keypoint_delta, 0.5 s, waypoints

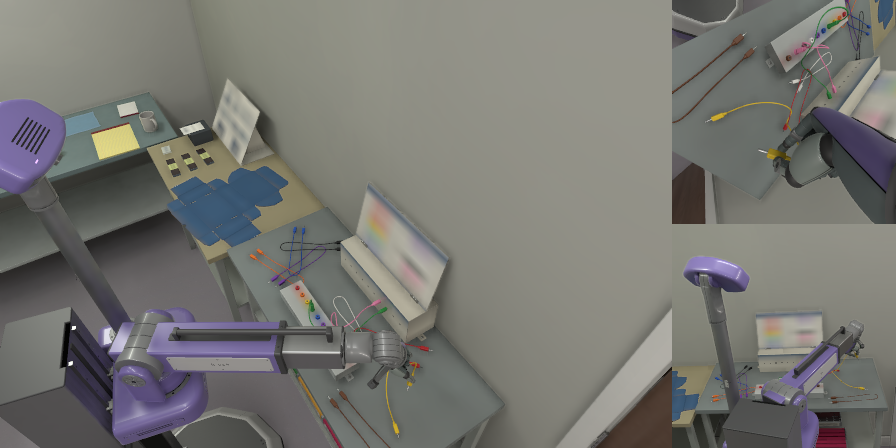R 168 1185 598, 62 75 -23, -34 53 78, 0, tips 14 39 121, 16 60 122, 7 33 70, -8 28 64, -17 31 56. Base. Camera 1392, -2 70 71, 100 3 0

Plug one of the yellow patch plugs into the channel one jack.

R488446518522478507543460515t505527487i504474490m500500500r500500499l501500501 B500500500
